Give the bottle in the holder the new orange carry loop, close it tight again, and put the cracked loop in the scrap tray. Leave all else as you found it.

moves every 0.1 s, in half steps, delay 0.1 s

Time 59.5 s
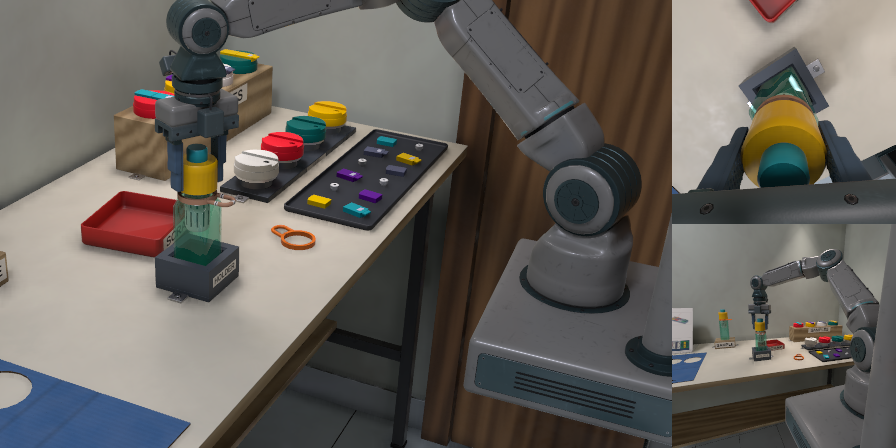C526 R457645574499600501570500571057e538574605

R500498500499388498500
R500498500499398498500
R500494500500416500500
R500490500500436500500
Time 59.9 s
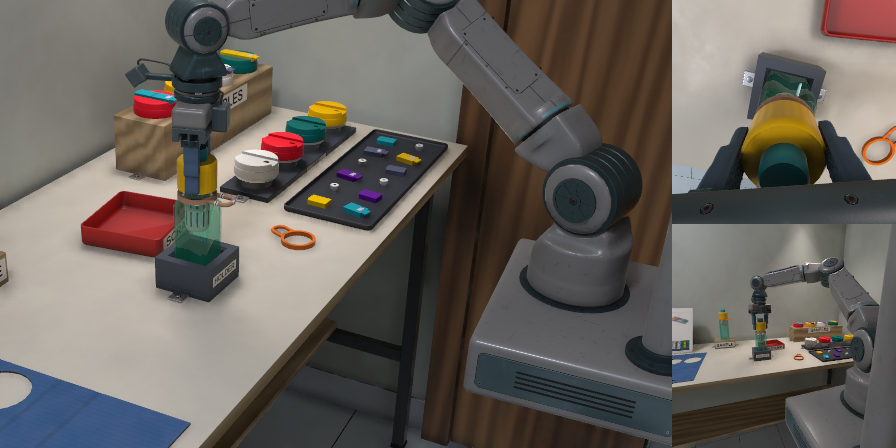C526 R457645574500600500501500600057e536580610

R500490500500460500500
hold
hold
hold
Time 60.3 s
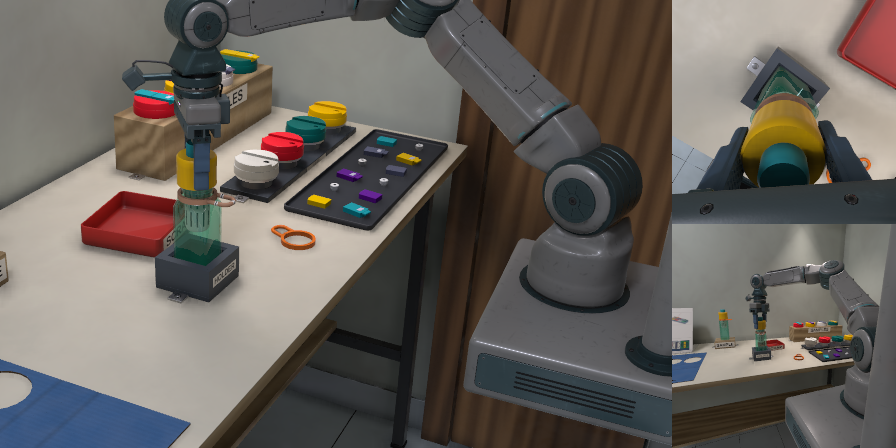C526 R457643574500600500469500595057e536581612

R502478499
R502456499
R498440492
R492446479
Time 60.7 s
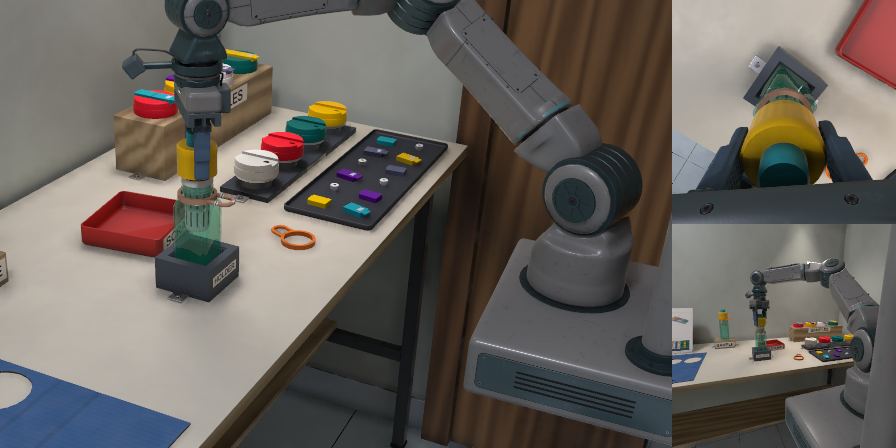C526 R457638573500600500470500595058e536580611

R482470453500502500500
R475500426500504500500e458518453
R469536412500506500500
R468558410500506500500
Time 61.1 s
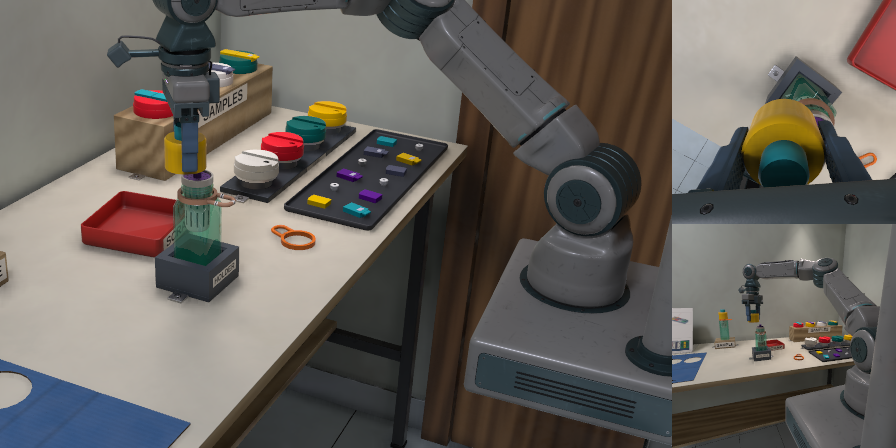C526 R453633563500600500471500596057e532580604

R471574419500506500500
R474582427500506500500
R478592439500506500500
R482598446500506500500
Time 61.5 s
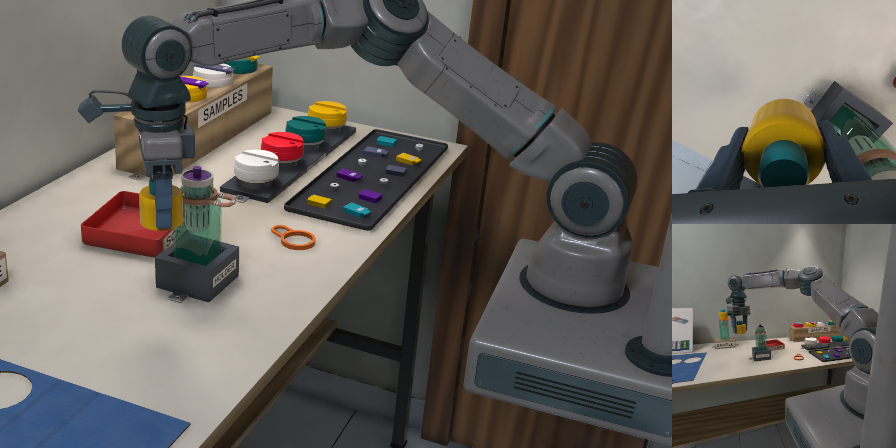C526 R447648547500600500476500597057e523588594

R486606460500506500500e467554483
R489608469498506501500
R493604481498506501500
R498592489
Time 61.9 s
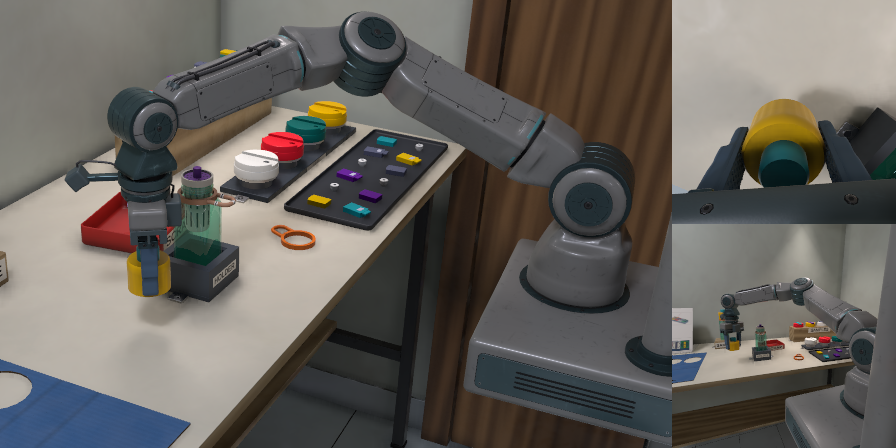C526 R444670539500600500479500598057e516598589

R500570496
R500548500500502500500
R500532500
R500522500
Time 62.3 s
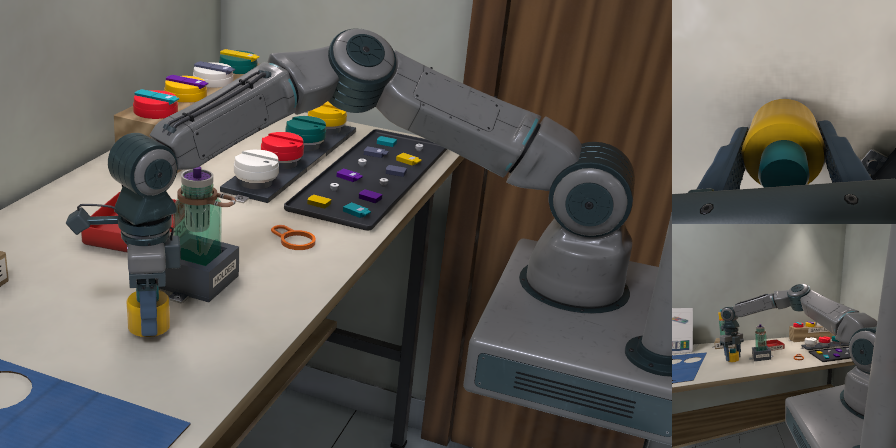C526 R444683538500600500481500598057e513604588

R501512502
R501512502
hold
hold
R501506502499500498519
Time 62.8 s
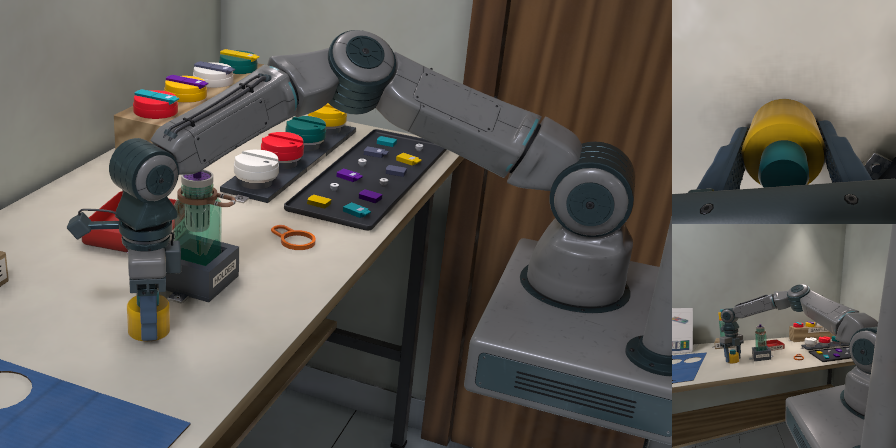C526 R444684538500600501481499598057e513605588

R501500502
R500484500
R500466500
R500446500
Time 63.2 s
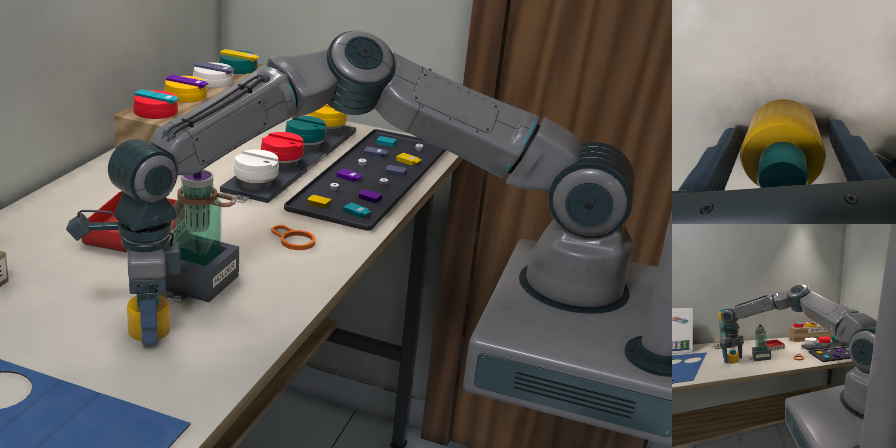C526 R444684538500600500481500598076e513605588

R501428502500510500500e513470502
R503418510500548500500e520458502
R505422520500590500500e524450502
R509430527500616500500e530444503
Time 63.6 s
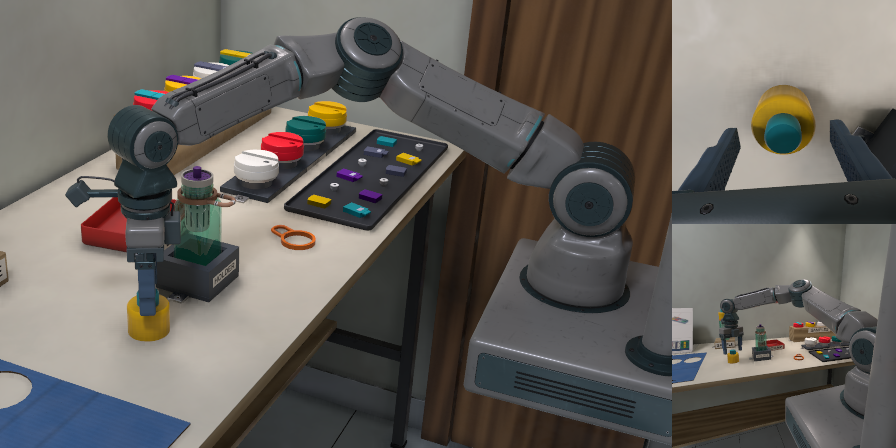C526 R444671539500600500493500600076e515599588

R512436532502622499500
R513442534501622497500
R512446537501622497500
R512450537499622498500
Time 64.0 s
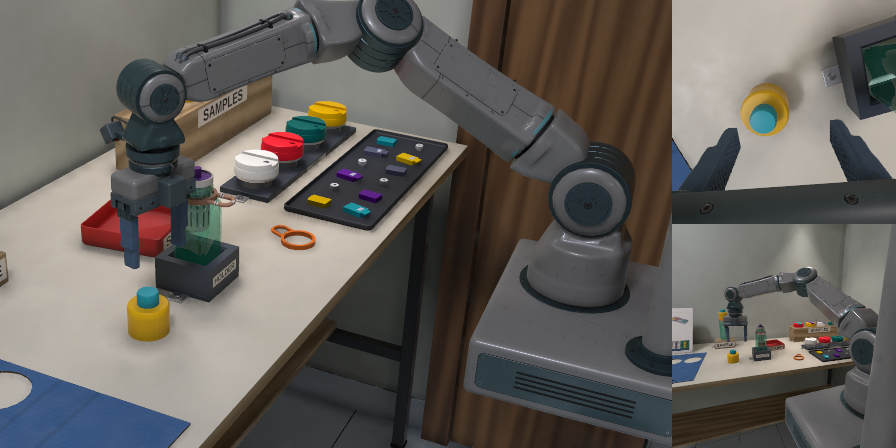C526 R446658545500600500568500573076e521587589

R512450537500622500500
R514452536502622499500e534458499
R515454538501622497500
R514456540501622497500
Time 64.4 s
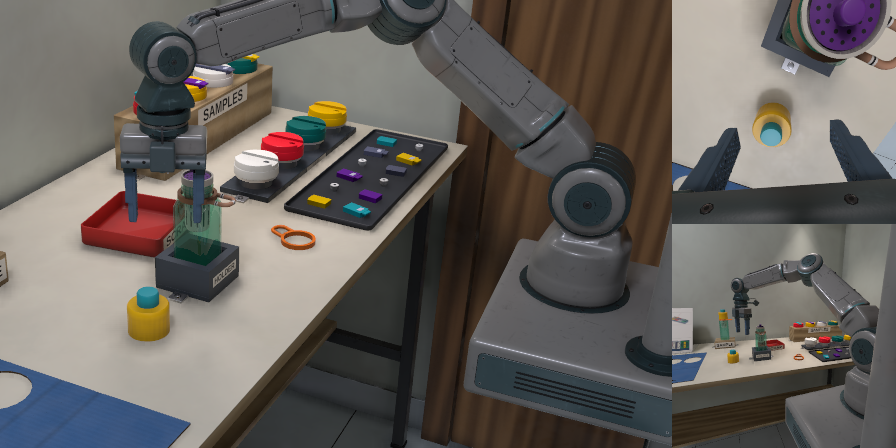C526 R449647552499600500600501498076e528578588

R515456545499622498500
R515456545502622499500
R517460548502622499500
R519466552502620499500
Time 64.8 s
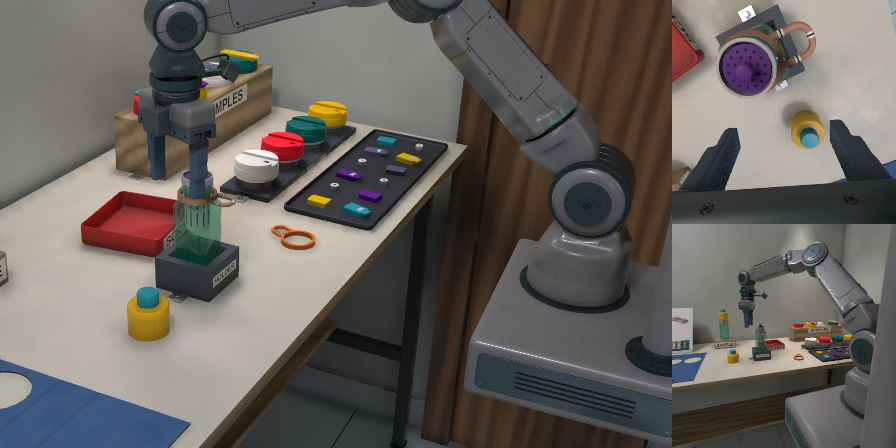C526 R452639561500600500565500424076e535570587

R521476555500618500500e534472503
R518504550499614498500
R513536539499602498500
R507564519499564498500
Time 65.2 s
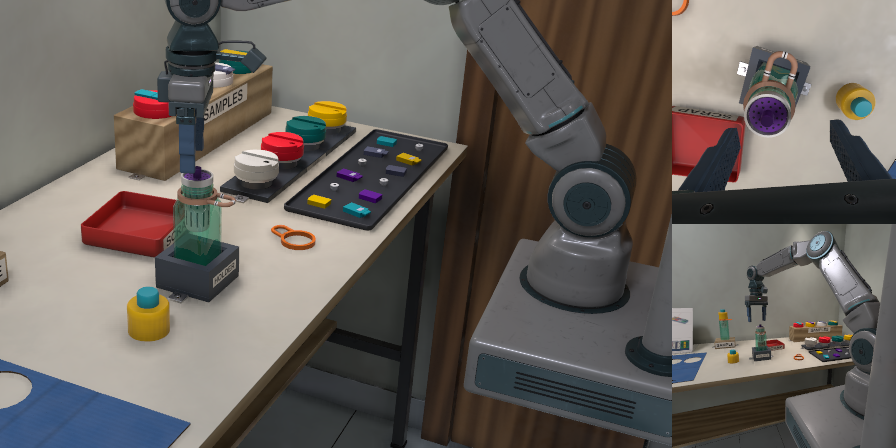C526 R456634571500600500489500401076e542564586

R502570508500526500500
R501560502
R500542500
R500520500
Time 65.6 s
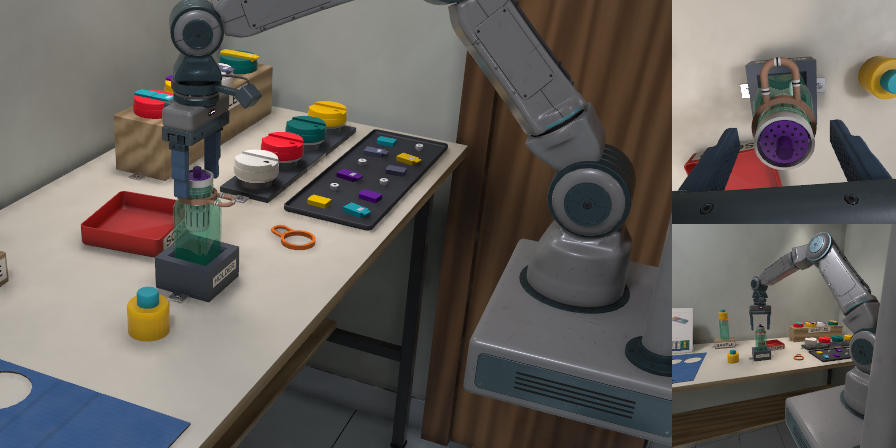C526 R457647574500600500462500408076e541565586

R500506500
hold
hold
R500500500
R500500500500500500478
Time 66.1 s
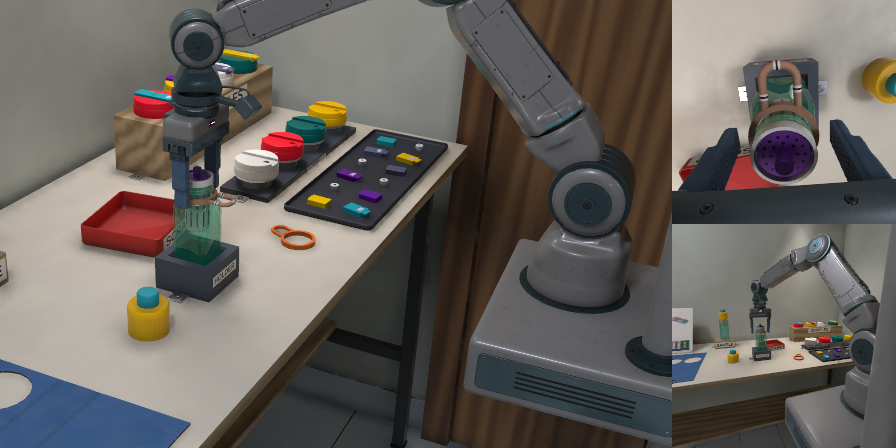C526 R457649573500600500462500408076e540566587

hold
hold
hold
R500498500
R500486500
